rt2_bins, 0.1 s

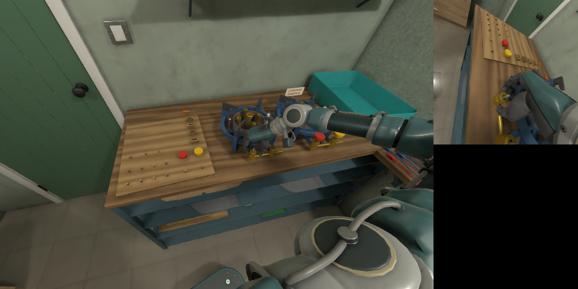R 421 -371 72, -1 -1 -100, 73 68 -1, 35, tips 15 22 125, 24 72 126, 6 71 125, -10 40 66, -22 39 59. Base. Head -28 48. Camera 121 -43 583, 59 -31 -75, -47 -88 0

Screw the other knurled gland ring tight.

0 128 129 128 129 127 167 162 128 128 128 128 128 128 128 128 128 128 128 128 128 128 128 128 128 128 128 128
